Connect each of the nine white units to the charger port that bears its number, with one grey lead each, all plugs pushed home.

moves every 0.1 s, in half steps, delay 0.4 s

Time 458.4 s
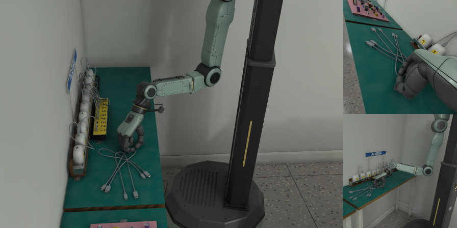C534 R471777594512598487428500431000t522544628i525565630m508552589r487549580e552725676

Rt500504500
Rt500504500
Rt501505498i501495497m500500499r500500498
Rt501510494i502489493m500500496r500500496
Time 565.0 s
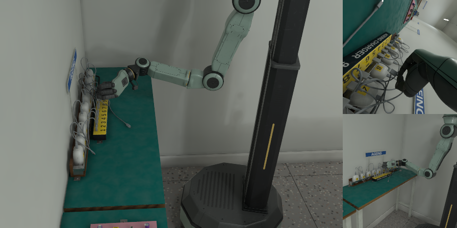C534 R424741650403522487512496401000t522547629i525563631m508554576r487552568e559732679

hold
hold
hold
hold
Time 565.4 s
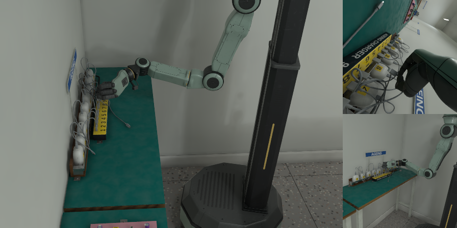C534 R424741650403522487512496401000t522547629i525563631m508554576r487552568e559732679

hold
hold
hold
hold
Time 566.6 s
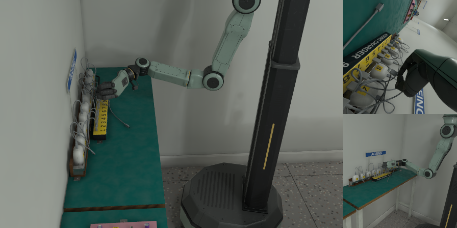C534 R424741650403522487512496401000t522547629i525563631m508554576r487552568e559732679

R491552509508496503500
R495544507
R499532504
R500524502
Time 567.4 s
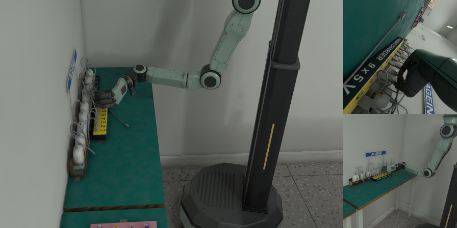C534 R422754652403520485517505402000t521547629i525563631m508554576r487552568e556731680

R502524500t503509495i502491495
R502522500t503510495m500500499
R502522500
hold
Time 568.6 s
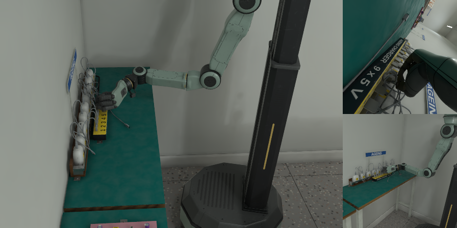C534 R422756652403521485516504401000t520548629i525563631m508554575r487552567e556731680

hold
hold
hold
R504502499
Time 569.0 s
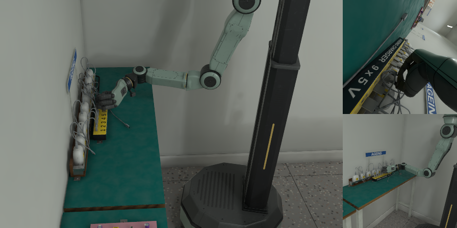C534 R422755652403521485516504401000t521547629i525563631m508554575r487552567e556731680

R508500501
R510502501
R510504501
R506506501t502509495
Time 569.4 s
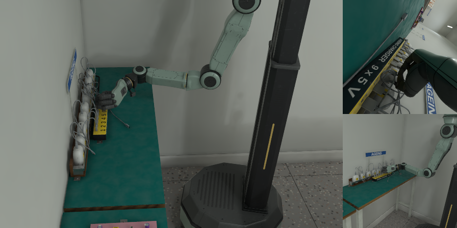C534 R422754652403521485516505401000t521547629i525563631m508554575r487552567e557731680

R502508500t502506497i501494497
R502510500t501505497i500495497
R502510500t502505497m500500501
R504510499t502506496i501494496
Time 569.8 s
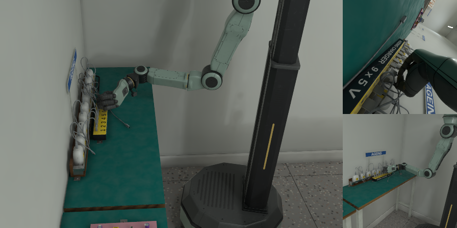C534 R424755652403521485516505401000t521547630i526563631m508554575r487552567e558732680

R508508499t503508496i501493496
R510508499
R510506501t504510495i502492495
Ri502491495m500500499
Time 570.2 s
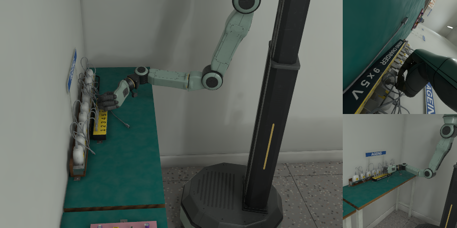C534 R425756652403520485516505401000t520547629i525563631m508554576r487552567e559732680

R504506499
R504500499
R504496499
R500492500
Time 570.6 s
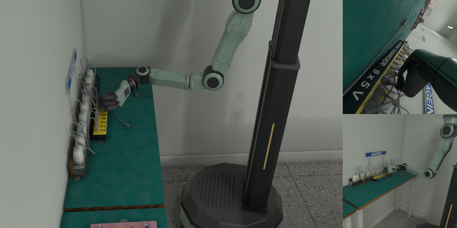C534 R426756652403520485516505401000t520547629i526563631m508554576r487552567e560732680

R500490500t502508496i500493496
Rt502506497i500496497
Rm500500501
hold
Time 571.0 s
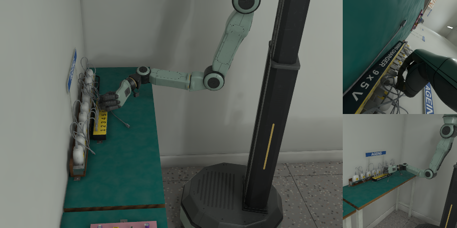C534 R427755652403521485517505402000t521547630i526562631m508554575r487552567e561732680

Rr500500501
hold
hold
hold
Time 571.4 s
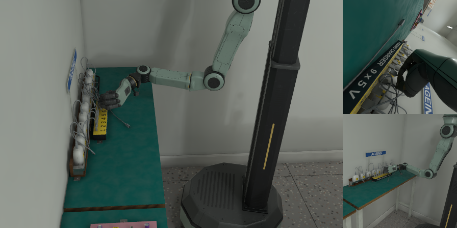C534 R427754652403521485517505402000t521547630i525563631m508554576r487552567e561732680

hold
hold
hold
hold
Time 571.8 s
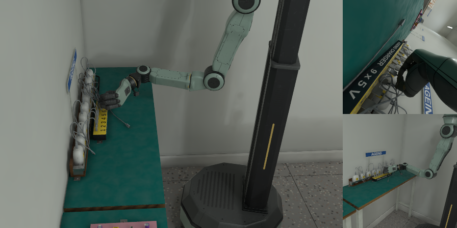C534 R427754652403521485517505402000t521547630i525563631m508554576r487552568e561732680

hold
hold
hold
R500504500
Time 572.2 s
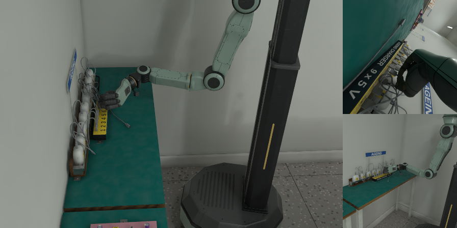C534 R427754652403521485517505402000t521547630i525563631m508554576r487552568e561732680

R500508500
R500508500
R502506500
R506504499
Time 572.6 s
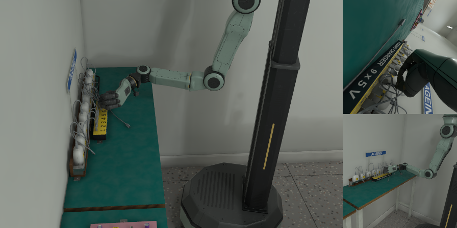C534 R427754652403521485517505402000t521547630i525563631m508554576r487552568e561732680

R508504501i501494497
R510504501t502507496r500500499
R510504501t502508496i501493496
R508504499t503509495i502492495
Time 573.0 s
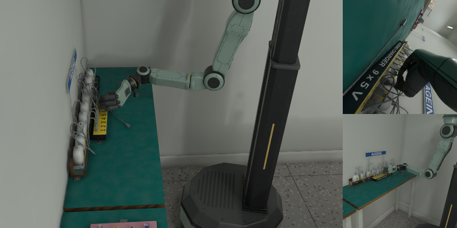C534 R427756652403521485516505401000t521547630i525563631m508554576r487552568e561733680

R506504499t503510495i502491495
Rt503510494i502491494
hold
R502506500m500500499
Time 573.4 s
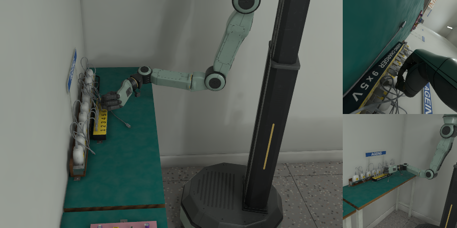C534 R428756652403521485516505401000t521547630i525563631m508554576r487552568e563733680

hold
hold
hold
hold
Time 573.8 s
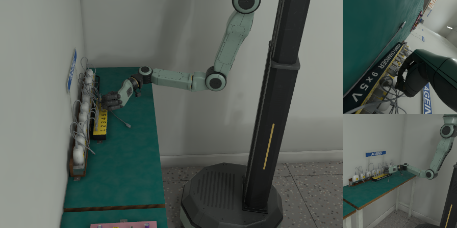C534 R429755652403520485516505401000t521547630i526563631m508554576r487552567e563733680

hold
hold
hold
hold
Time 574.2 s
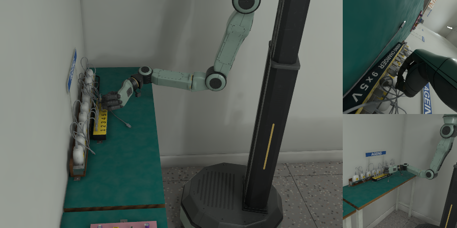C534 R429755652403520485516505401000t521547630i526563631m508554575r487552567e563733680

hold
R502510500
R502514500
R502516500
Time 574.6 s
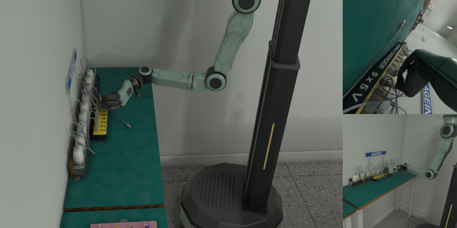C534 R429755652403520485516505401000t521547630i526563631m508554575r487552567e563733680

R502518500
hold
R502516500
hold
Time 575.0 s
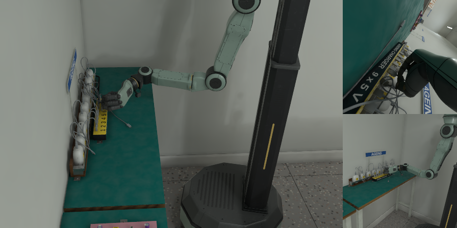C534 R429756652403520485516505401000t520547629i526563631m508554575r487552567e563733680

hold
hold
hold
R502510500t505512493i502489493m500500501
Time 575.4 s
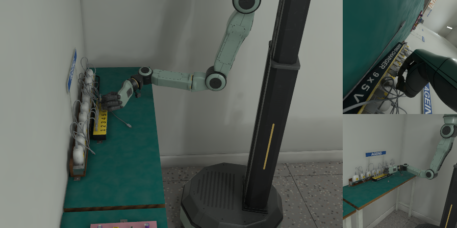C534 R429756652403520485516505401000t519547629i526563631m508554575r487552567e563733680

R502504500t506518490i503484489
R500500500t506519489i504483488
R500496500i504482488
R498494498
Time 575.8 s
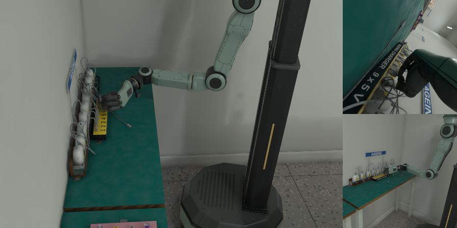C534 R429756652403520485516505401000t519547629i525563631m508554575r487552567e563733680

R496492499t505516491i503486491m500500499
Rt505512493i502490493m500500498r499501499
Rt505510495i502491495m500500499
hold
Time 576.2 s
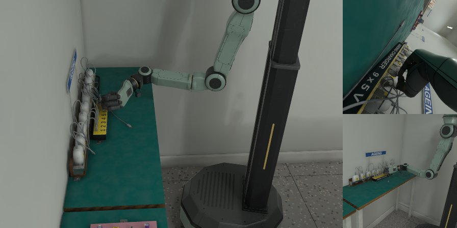C534 R429756652403521485517505402000t519547629i525563631m508554576r487552567e563733680

R500500500r500499500
hold
hold
R494500499496502503500
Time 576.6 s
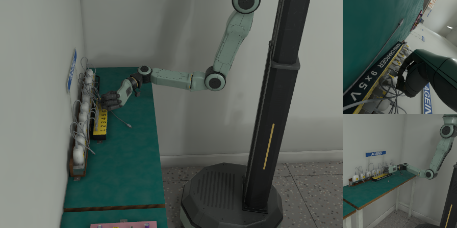C534 R428755652403521485517505402000t520547630i527562631m508554575r486553567e562733680

R488500500495504505500
R486500500495504505500
R488500500495504505500
R490502499
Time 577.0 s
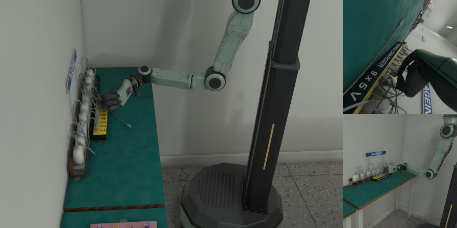C534 R428755652403521485516505401000t520547630i527562631m508554575r486552567e562733680

R494502499
R496500501
hold
R500504500
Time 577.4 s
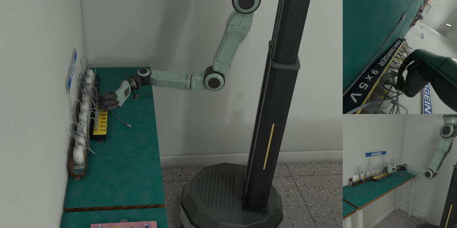C534 R425755652402517487513501401000t520547630i527562631m508554575r486552567e560732680

R500506500
R500508500
R500510500
R500512500t503511494i500490494m500500501r500500501
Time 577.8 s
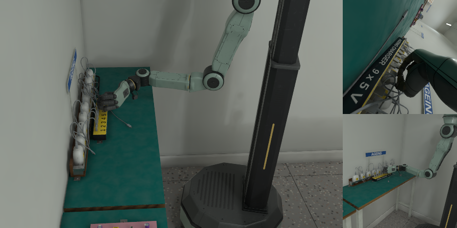C534 R424755652402516487513501401000t520547630i527562631m508554575r486552567e560732680

R502514500t504513492i501489492
Rt505515491i502487491
R502512500t506517491i504485490
Rt506518489i504484488
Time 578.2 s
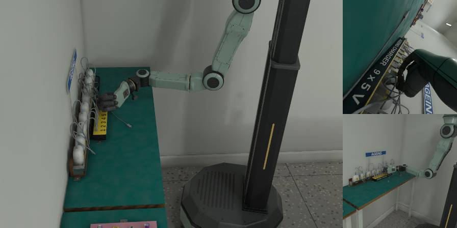C534 R424756652402516487513501401000t520547630i527562631m508554575r486552567e560732680

Rt506520488i504482487
hold
hold
R504510499
R506508501
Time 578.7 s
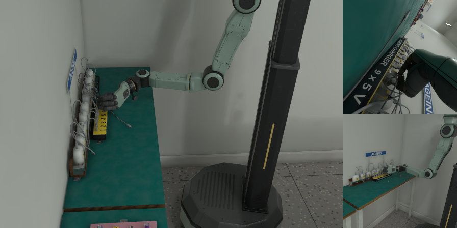C534 R424756652402516487513501401000t519547630i525562632m508554576r486552568e560732680

R510508503
R514508502
R514508502
R514510502
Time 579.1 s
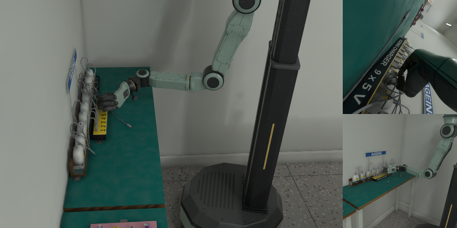C534 R424756652402516487513501401000t519547630i525562632m508554576r486552568e560732680

R512510502
R508508501
R506504499
R504500499
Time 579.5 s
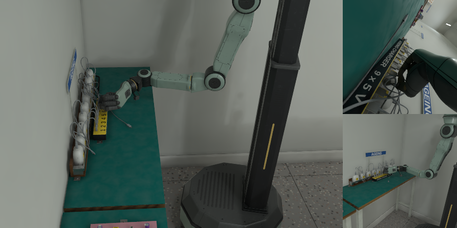C534 R427756653402516487513501401000t518548630i525563632m508554576r486552568e562733680

R502494500
R500492498500500500500
R498492498t506516491i503485490m500500499r500500499
Rt505512494i502489493r500501499
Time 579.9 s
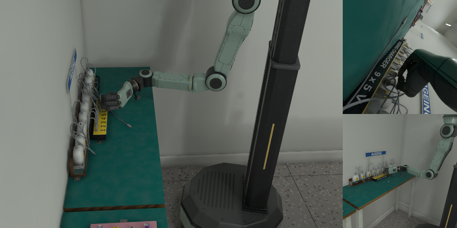C534 R428756653402516487513501401000t518548630i525562632m508554576r486552568e563733680

Rt505510494i502491494
hold
hold
hold
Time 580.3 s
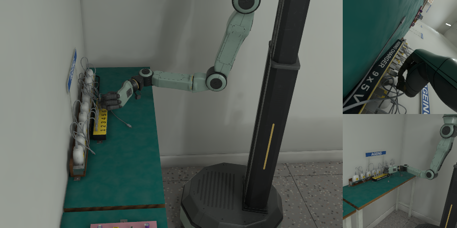C534 R428755653402516487513501401000t518548630i525562631m508554575r486552567e563733680

hold
R495500497
R489500493
R485500492
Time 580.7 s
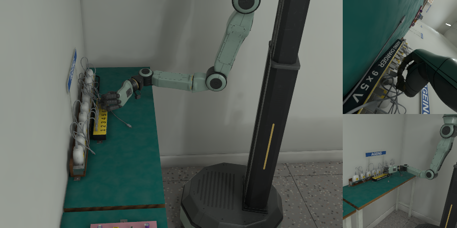C534 R428755653402516487513501401000t520547630i528562631m508554575r486553567e563733680

R487502494
R492502497
R494500501
hold
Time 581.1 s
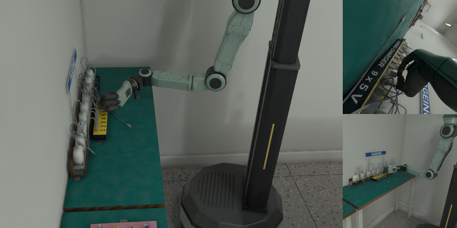C534 R425755652402516487513501401000t520547630i528562631m508554575r486553567e561733679

R500502500
R500506500
R500506500
R500506500
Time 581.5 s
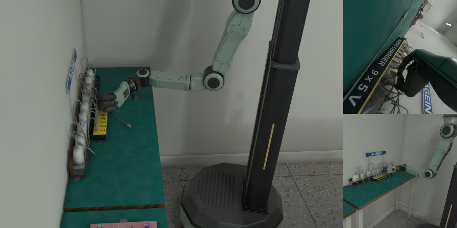C534 R424755651402516487513501401000t520547630i528562631m508554575r486553567e560732680

R500508500m500500501r500499501
R500512500t504512493i499489493
R500514500t505514492i500488492
Rt505516491i500486491
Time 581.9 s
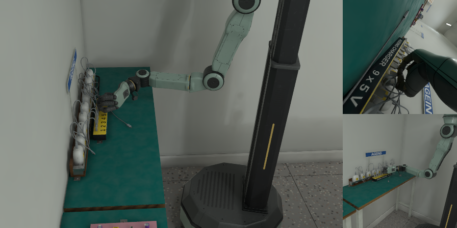C534 R424756651402516487513501401000t520547630i528562631m508554575r486553567e560732680

Rt506517490i502484489
Rt508519488i504483487
Rt508520488i504482487
hold
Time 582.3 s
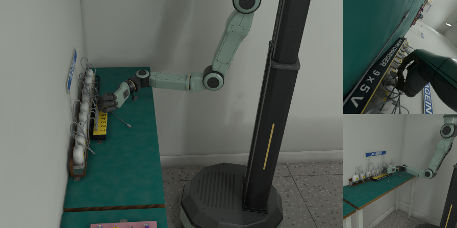C534 R424756651402516487513501401000t518548629i525562631m508554576r486552568e560732680

hold
R500504500t507517490i503484489
R502500500t507515491i503486490
R504496501t507514492i503487491
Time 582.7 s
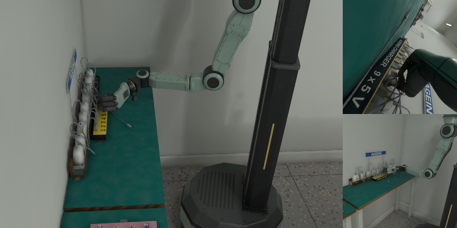C534 R424756651402516487513501401000t517548629i525562632m508554576r486552568e560732680

R508490501t506513493i502488492
R514484502t505510495i502491494
R518482502t505506497i501494497r500500499
R512490500
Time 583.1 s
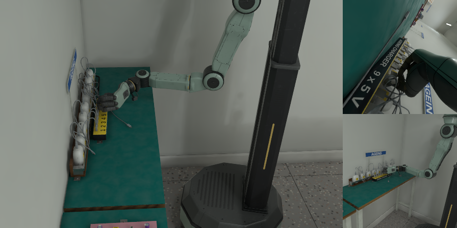C534 R424756651402516487513501401000t518548629i525562631m508554576r486552568e560732680

R504498501i501495497r500500501
Rm500499501
hold
Rt503506497m500500502r500499502
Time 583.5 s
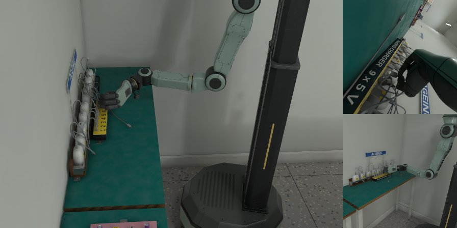C534 R428753652402516487513501401000t519547630i525562631m508554576r486552567e564733679

R502496500495504495500m500500502
R504492501488510485500
R513490504481518476500
R519492507476524471500
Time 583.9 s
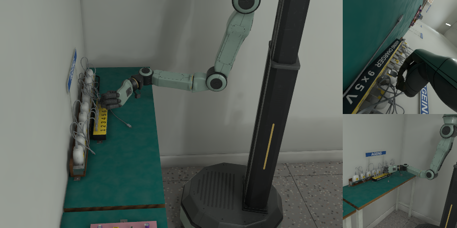C534 R428753652402516487513501401000t520547630i526562631m508553577r486552568e564733679

R526494511473524467500
R528496512473524467500
R528500514473526467500
R530502514473526467500
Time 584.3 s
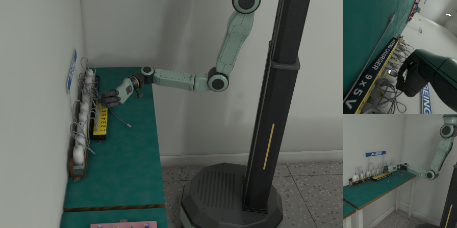C534 R430752653405531497499486401000t520547630i526562631m508553578r486551570e569734678

R530504516473524467500
R533506518473526467500
R533506520471528466500
R535508519471528464500
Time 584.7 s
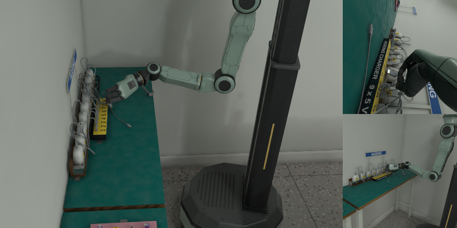C534 R436752656415552504478471407000t520547630i526562631m508553578r486551570e575735677

R535510521471528462500
R535512521471528462500
R535514521471528464500m500500501
R537516521471528464500r500500501
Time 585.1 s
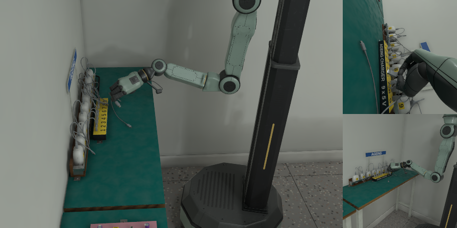C534 R444755661432573506451462421000t520547630i526562631m508553578r486551570e580735677

R535516521471528462500
R535518521471528462500
R533520522471528462500
R531522520471528462500
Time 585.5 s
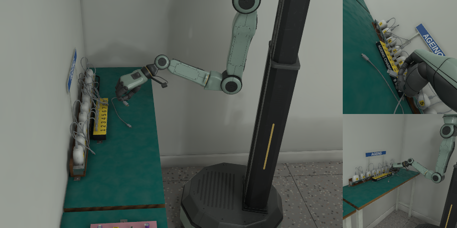C534 R455759666460592498423465446000t520547630i526562631m508553579r486551570e582735677

R527524519471528464500m500500501
R523524517471526466500
R514522512478520471500m499500500
R507518505487514480500m500500499
